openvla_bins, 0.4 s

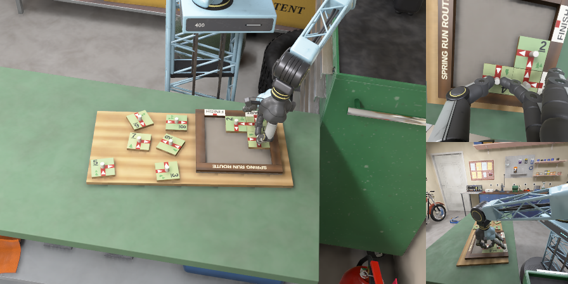R 152 -25 1775, -28 66 70, -12 -75 65, 9, tips 0 -17 176, 30 110 169, 0 16 178, -30 110 168. Base. Camera 1320, 7 -68 -73

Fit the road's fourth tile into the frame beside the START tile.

128 127 126 128 128 128 17 128 125 129 128 124 132 128 132 129 128 128 128 128 128 128
